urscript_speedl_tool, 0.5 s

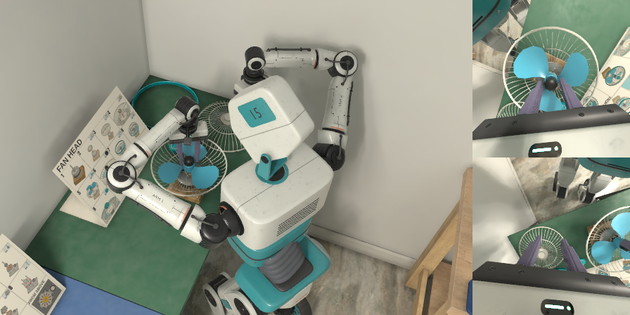R 116 1390 1296, 0 100 0, -77 0 -64, 52. L -98 1453 1122, 0 100 -1, -98 0 -21, 45. Base. Camera 1622, 4 79 61, 100 -5 0

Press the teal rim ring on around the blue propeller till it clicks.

speedl(in_tool([0.000, 0.000, 0.000, 0.00, 0.00, 0.00]), a=5) # right
rq_move(151) # right
speedl(in_tool([0.000, 0.000, -0.066, 0.00, 0.00, 0.00]), a=5) # left
rq_move(166) # left
set_base([0.000, 0.000, 0.000])
